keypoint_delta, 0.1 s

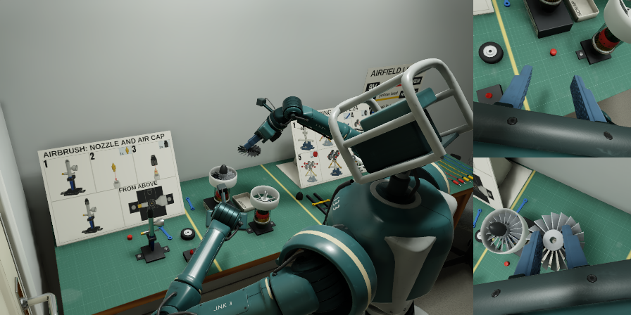R 90 639 1176, -58 78 24, 38 -1 92, 27. L 23 760 887, 3 71 71, 100 0 -4, 52. Base. Camera 885, 3 51 86, 100 -7 0

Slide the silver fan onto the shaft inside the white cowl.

R536498461502500488490501480 L500500500 B500500500
